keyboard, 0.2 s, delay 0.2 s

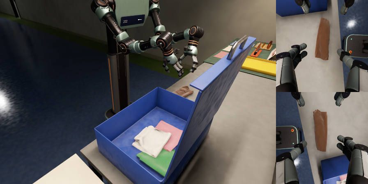R 227 443 920, 36 92 17, 63 -11 -77, 82, tips 0 -50 145, 12 49 147, -12 49 147. L 319 443 996, -23 91 -33, -66 11 75, 82, tips 0 50 146, 12 -49 147, -12 -49 147. Base. Camera 1458, 0 54 84, 100 0 0

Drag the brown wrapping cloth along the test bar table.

R> d2 f26 z8 L> f27 s1 z9
